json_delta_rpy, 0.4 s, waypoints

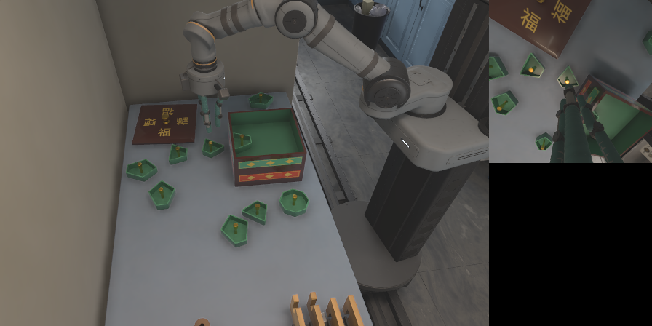R 620 -196 122, -1 1 -100, -51 -86 0, 28. Base. Camera 792 654 856, -22 -65 -73, -95 31 0

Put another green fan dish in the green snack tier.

{"arm": {"position": {"x": 5.7, "y": -4.4, "z": -80.5}, "rotation": {"roll": -0.3, "pitch": -0.5, "yaw": -0.8}}, "base": {"forward": 0.0, "left": -0.2, "turn_left": 0.0}}
